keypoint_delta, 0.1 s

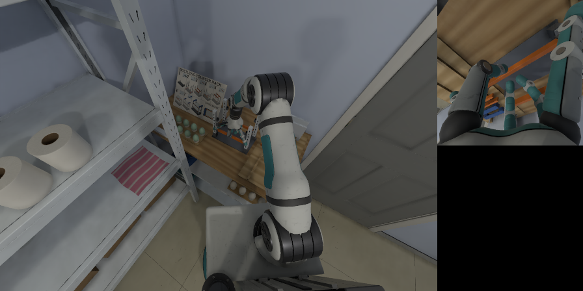R 87 812 650, -2 100 -1, 53 2 85, 24, tips 0 -20 146, 110 -35 132, 12 16 146, -12 16 146, -111 -36 130. Base. Camera 952, 0 82 57, 100 0 0

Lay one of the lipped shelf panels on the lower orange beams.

R501493499497500497502500504t500497500i504498496m502503500r498502500l498499498 B500500500
